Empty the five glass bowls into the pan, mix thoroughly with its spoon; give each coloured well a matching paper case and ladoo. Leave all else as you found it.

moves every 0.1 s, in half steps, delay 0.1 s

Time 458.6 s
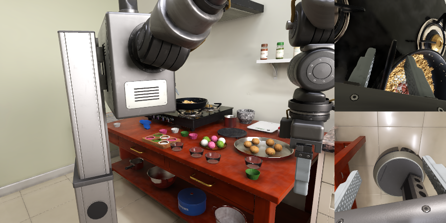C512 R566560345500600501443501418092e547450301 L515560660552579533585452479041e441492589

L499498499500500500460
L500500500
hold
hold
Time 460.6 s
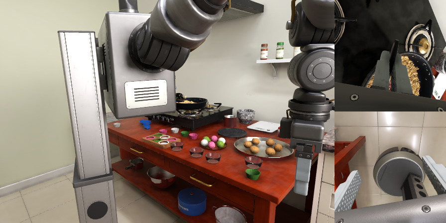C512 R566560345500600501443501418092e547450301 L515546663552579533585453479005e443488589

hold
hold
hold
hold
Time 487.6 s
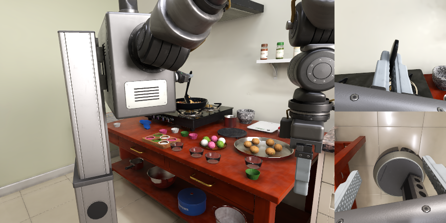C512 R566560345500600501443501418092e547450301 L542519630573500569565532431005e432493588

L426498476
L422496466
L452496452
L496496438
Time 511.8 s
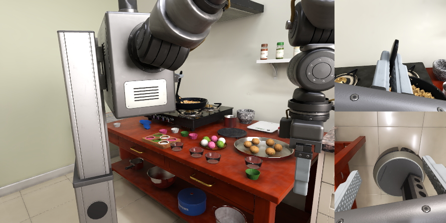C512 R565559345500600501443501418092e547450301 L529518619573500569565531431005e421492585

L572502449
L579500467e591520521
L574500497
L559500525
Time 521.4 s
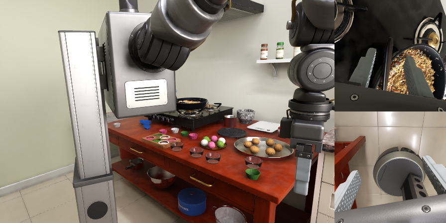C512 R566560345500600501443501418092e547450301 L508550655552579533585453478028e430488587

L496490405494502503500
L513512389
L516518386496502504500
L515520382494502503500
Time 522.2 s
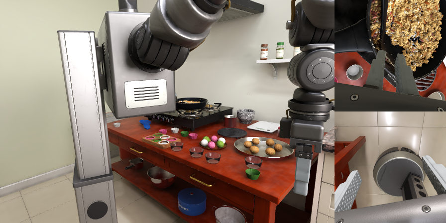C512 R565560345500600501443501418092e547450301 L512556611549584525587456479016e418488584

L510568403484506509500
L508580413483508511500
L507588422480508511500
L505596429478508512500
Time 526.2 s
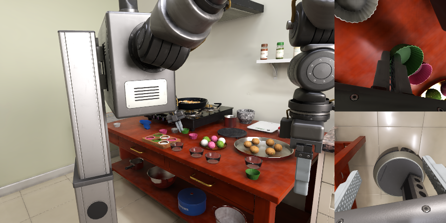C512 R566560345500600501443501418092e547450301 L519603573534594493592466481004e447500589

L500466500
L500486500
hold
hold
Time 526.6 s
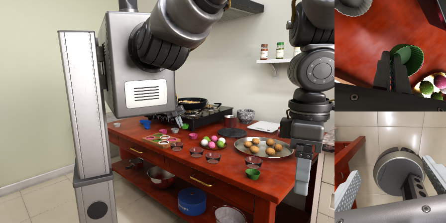C512 R566560345500600501443501418092e547450301 L519598573533594493592466481004e445498589

hold
hold
hold
L497500500
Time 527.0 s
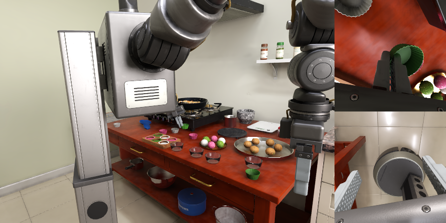C512 R566560345500600501443501418092e547450301 L519598573533594493592466481004e445498589

L484498498500504500500
L466498496501510501500
L434496494501518504500
L407494491504526507500
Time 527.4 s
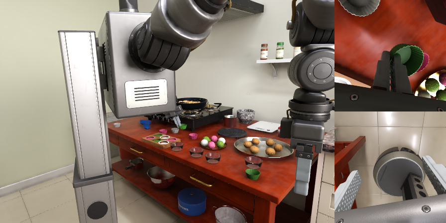C512 R566560345500600501443501418092e547450301 L512598573531595491591467474004e440497589

L389492489504532507500
L384494488503534509500
L389494489503532509500
L398494491504528507500
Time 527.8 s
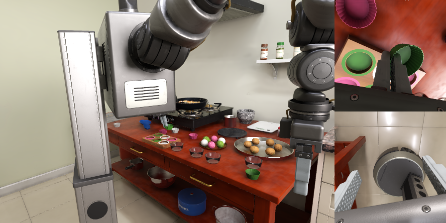C512 R565560345500600501443501418092e547450301 L489596571524596488584473453004e423492585

L420496493504522507500
L449498496501514504500e467494485
L477498496500508503500e483500491
L493500498e496502496
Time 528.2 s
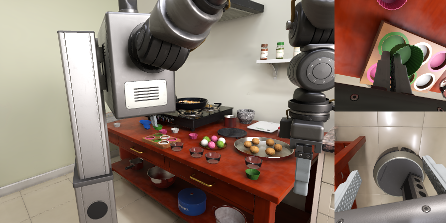C512 R565560345500600501443501418092e547450301 L476596569519597487579477443004e415490582

hold
hold
hold
hold
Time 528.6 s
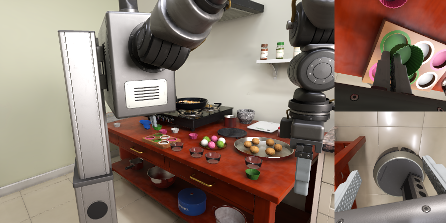C512 R566560345500600501443501418092e547450301 L477596569519597487579477443004e415490582

hold
L501512501
L503524500500498500500
L503536497
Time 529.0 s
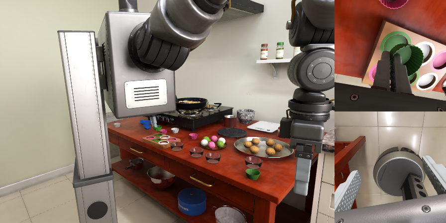C512 R566560345500600501443501418092e547450301 L477598569519597487579477443004e416491583

L503542497
L501536499
L500526500500500500512
L500512500
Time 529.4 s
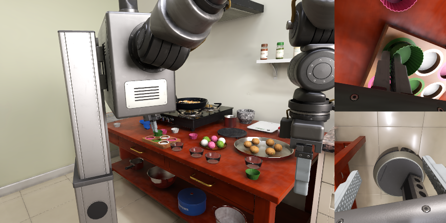C512 R566560345500600501443501418092e547450301 L477605569518597487579477443004e421493585

L500504500
hold
hold
hold
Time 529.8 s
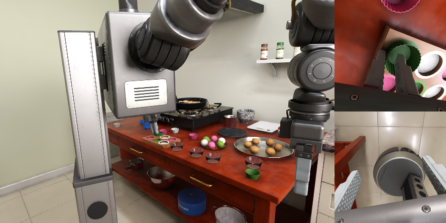C512 R566560345500600501443501418092e547450301 L477606569519597487579477443016e422493585

hold
hold
hold
L497486500
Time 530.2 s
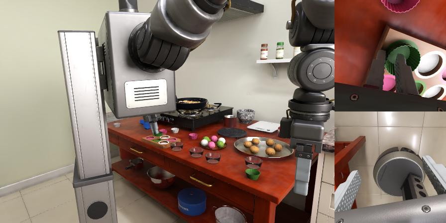C512 R566560345500600501443501418092e547450301 L477606569519597487579477443016e422493585

L496470501
L504448502500498500500
L520440498500494500500
L557460490500486497500
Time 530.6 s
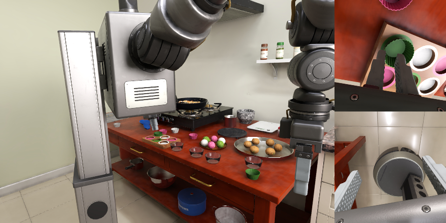C512 R565560345500600501443501418092e547450301 L479596569519597487580477445016e417491583

L592490485497480494500
L611508484496476493500
L612510482496474493500
L610510482497474494500e594520519
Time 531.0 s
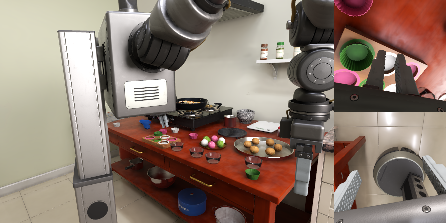C512 R566560345500600501443501418092e547450301 L499596566525596489587472459016e432495587

L608508481499474493500e597518513
L602506483499476493500e587514508
L594508483496478493500
L572506490497482494500
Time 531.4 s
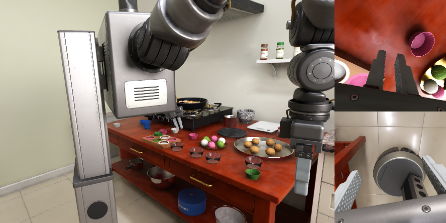C512 R566560345500600501443501418092e547450301 L521598562532595492591467476016e451499589

L546504493500488497500
L519500496
L504500499
hold
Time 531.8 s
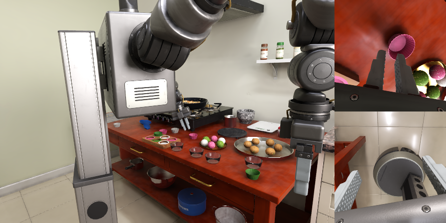C512 R566560345500600501443501418092e547450301 L527598561533594494592466481016e457500589

hold
hold
hold
hold
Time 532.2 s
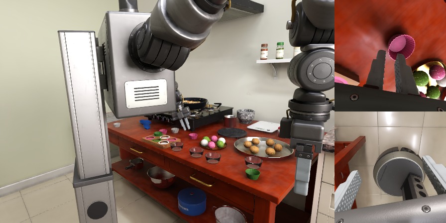C512 R566560345500600501443501418092e547450301 L527599561533594494592466481016e457500589

hold
hold
hold
hold
L504512499499500499500
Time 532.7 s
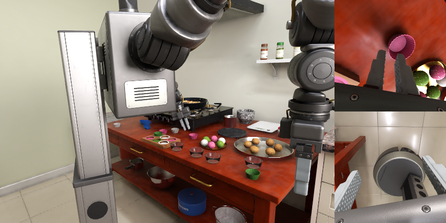C512 R566560345500600501443501418092e547450301 L527598561533594494592466481016e457500589

L510526499
L516542496
L519548496
L516544496
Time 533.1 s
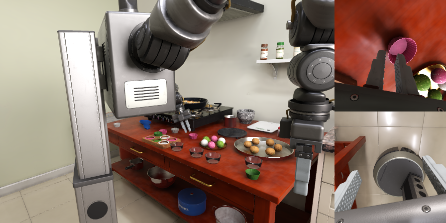C512 R565560345500600501443501418092e547450301 L529605561534594493592466481016e461504588

L513532496
L507516499
hold
hold
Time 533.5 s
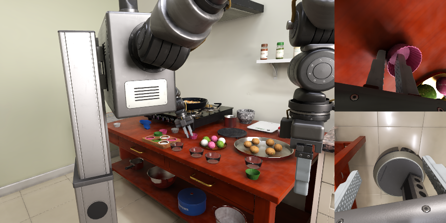C512 R566560345500600501443501418092e547450301 L532611560534594493592466481016e464507587

L500500500500500500497
L500500500500500500496
hold
L499500499500500500497
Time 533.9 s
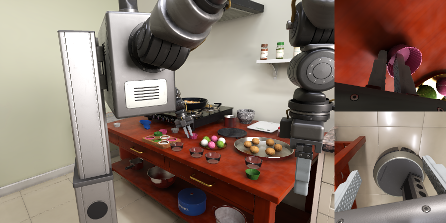C512 R566560345500600501443501418092e547450301 L532611560534594493592466481012e464507587

hold
L500500500500500500497
hold
hold
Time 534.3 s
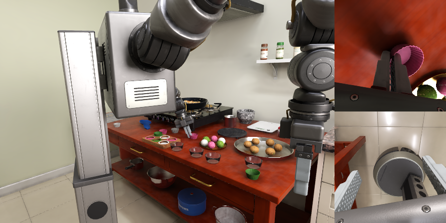C512 R566560345500600501443501418092e547450301 L532611560534594493592466481004e464507587

L500498500
L500488500
L499476501500500500509
L499458501
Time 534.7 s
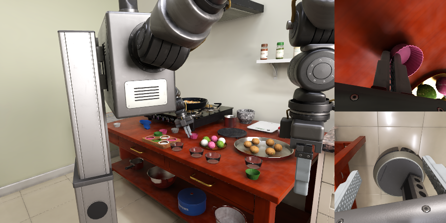C512 R566560345500600501443501418092e547450301 L532609560534594493592466481004e463506587

L500446500
L501450499500500500497
L499466499
L500484500e500484503
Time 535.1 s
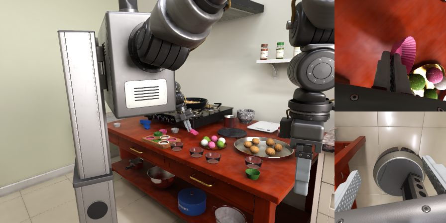C512 R566560345500600501443501418092e547450301 L532599560534594493592465481003e460501588

L501496501500500500509
L500500500
hold
hold
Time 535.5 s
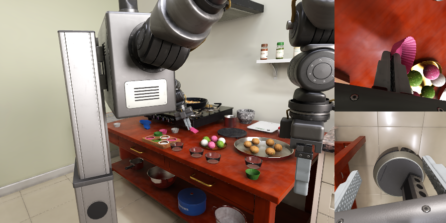C512 R566560345500600501443501418092e547450301 L532598560534594493592466481003e460500589

hold
hold
hold
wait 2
L490498495499502501500
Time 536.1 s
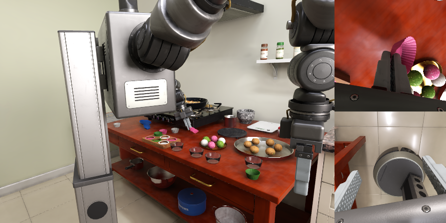C512 R566560345500600501443501418092e547450301 L532598560534594493592465481003e460500589

L475498488500506503500
L448496477501510504500
L426494468501512507500
L414492460503516509500
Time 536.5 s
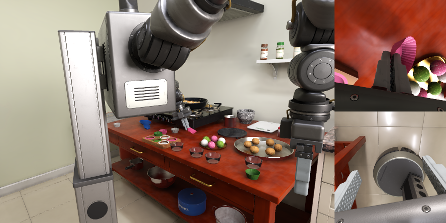C512 R566560345500600501443501418092e547450301 L524598557531595492592468476003e454499589

L409492459504518510500
L411492460504516510500
L418494465501514510500
L440496474501512507500
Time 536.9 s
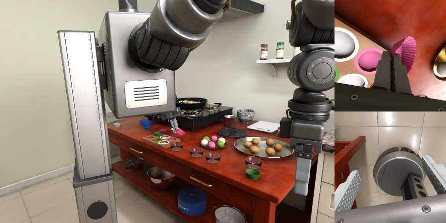C512 R566560345500600501443501418092e547450301 L505596549524597491590475465003e445498589

L462498483501508504500
L480500491
L494500497
L500500500499500501500
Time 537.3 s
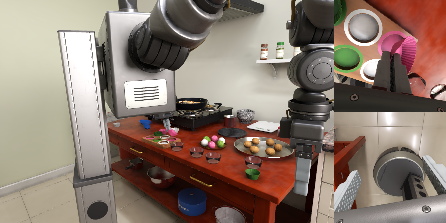C512 R566560345500600501443501418092e547450301 L498595546521597491589477460003e443498589

hold
hold
L501512499
L500524500
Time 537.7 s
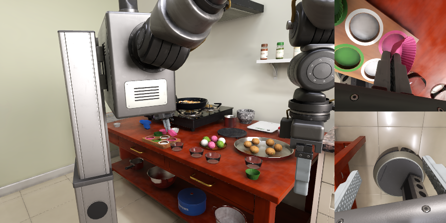C512 R566560345500600501443501418092e547450301 L498596546520597490589477461003e443498589

L499538499501500499500
L500544500e514514500
L500536500
L501524501500500500513
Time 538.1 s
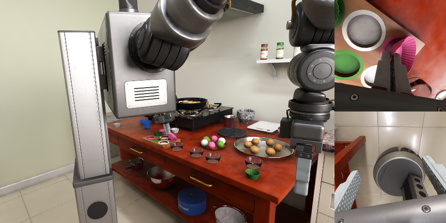C512 R566560345500600501443501418092e547450301 L498604546521597491589477460003e446501589

L500514500
hold
hold
hold
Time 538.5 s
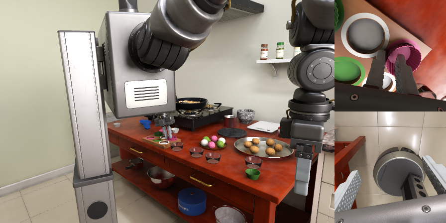C512 R566560345500600501443501418092e547450301 L498606546521597491589477461016e447502589

hold
hold
hold
L497486500
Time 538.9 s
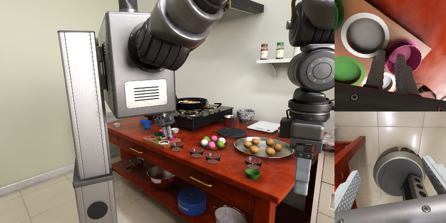C512 R566560345500600501443501418092e547450301 L498606546521597491589477461016e447502589

L494470503500498500500
L490448510500496500500
L485434517501490499500
L479448539500480497500
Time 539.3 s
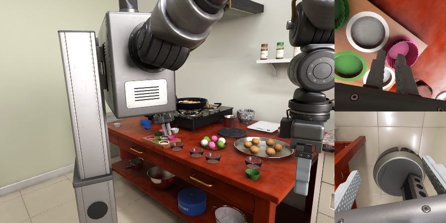C512 R566560345500600501443501418092e547450301 L497598547521597491590477463016e440497589

L473474559499470496500
L469492570500464494500
L468496571500464494500
L468500571499462493500
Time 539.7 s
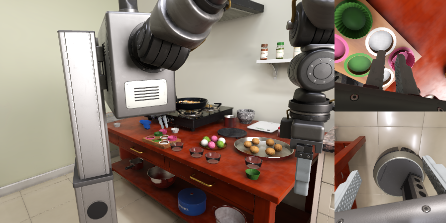C512 R565560345500600501443501418092e547450301 L491593559526597497595474483016e424493585

L468502568499462493500
L468510568502464493500
L470516567502464493500
L471522563500464494500
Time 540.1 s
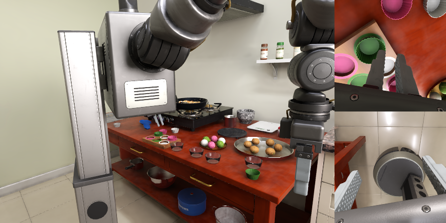C512 R565560345500600501443501418092e547450301 L485594573531595504595469509016e414490582

L475522559500468494500e479500489
L480518543500476497500
L488510528500484497500
L493506512
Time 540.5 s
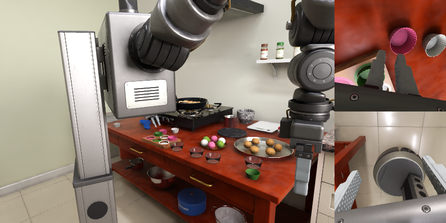C512 R565560345500600501443501418092e547450301 L480598584532594510590466528016e411490580

hold
hold
hold
L507512502
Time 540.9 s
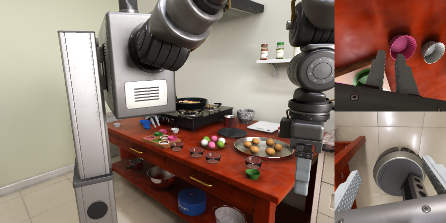C512 R566560345500600501443501418092e547450301 L479598585533594511589466530016e411490580

L514526503
L520540503
L521548505
L518546505
